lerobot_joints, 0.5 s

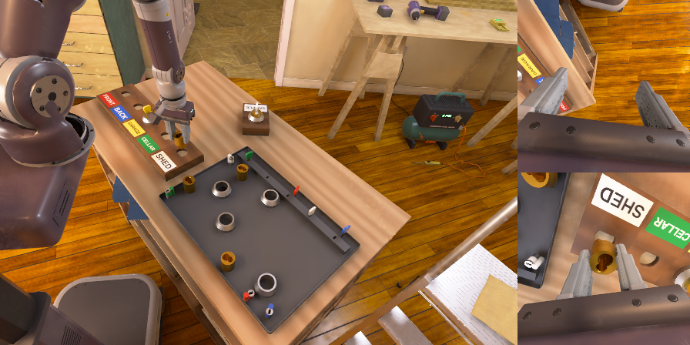R joints 29 39 41 92 -1 8 -8, 350 -354 903, -1 0 -100, 33 94 0, 34. L joints -24 10 25 115 0 30 24, 346 58 1100, 0 0 -100, 0 100 0, 94. Torso joints 852. Base. Camera -358 -466 1555, 64 -13 -76, -11 -99 7
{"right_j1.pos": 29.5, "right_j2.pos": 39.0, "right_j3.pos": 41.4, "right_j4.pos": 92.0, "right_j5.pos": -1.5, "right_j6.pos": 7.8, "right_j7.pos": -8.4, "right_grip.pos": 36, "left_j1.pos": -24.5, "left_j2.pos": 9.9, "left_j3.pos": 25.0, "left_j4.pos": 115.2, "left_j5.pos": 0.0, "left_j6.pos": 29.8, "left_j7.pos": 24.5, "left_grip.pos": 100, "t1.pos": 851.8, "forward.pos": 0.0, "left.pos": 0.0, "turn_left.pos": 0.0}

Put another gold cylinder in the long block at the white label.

{"right_j1.pos": 29.1, "right_j2.pos": 42.5, "right_j3.pos": 42.1, "right_j4.pos": 89.3, "right_j5.pos": -3.0, "right_j6.pos": 5.9, "right_j7.pos": -6.1, "right_grip.pos": 24, "left_j1.pos": -24.4, "left_j2.pos": 10.0, "left_j3.pos": 25.0, "left_j4.pos": 115.2, "left_j5.pos": 0.0, "left_j6.pos": 29.8, "left_j7.pos": 24.4, "left_grip.pos": 100, "t1.pos": 851.8, "forward.pos": 0.0, "left.pos": 0.0, "turn_left.pos": 0.0}
